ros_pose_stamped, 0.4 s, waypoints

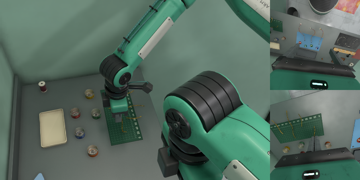R 601 -436 889, 2 0 -100, 11 99 0, 1. L 575 -53 1167, 0 0 -100, 0 100 0, 110. Camera 719 143 1653, -20 -65 -73, -96 29 0
right_pose: {position: {x: 0.6013, y: -0.4357, z: 0.8892}, orientation: {x: 0.055, y: 0.998, z: -0.001, w: 0.009}}
right_gripper: {position: 0.0014}
left_pose: {position: {x: 0.5754, y: -0.0526, z: 1.1675}, orientation: {x: 0.001, y: -1.000, z: -0.001, w: 0.001}}
left_gripper: {position: 0.1100}

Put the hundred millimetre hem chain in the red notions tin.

right_pose: {position: {x: 0.6348, y: -0.4667, z: 0.9273}, orientation: {x: 0.054, y: 0.997, z: -0.005, w: 0.049}}
right_gripper: {position: 0.0003}
left_pose: {position: {x: 0.5755, y: -0.0530, z: 1.1675}, orientation: {x: 0.001, y: -1.000, z: 0.000, w: 0.000}}
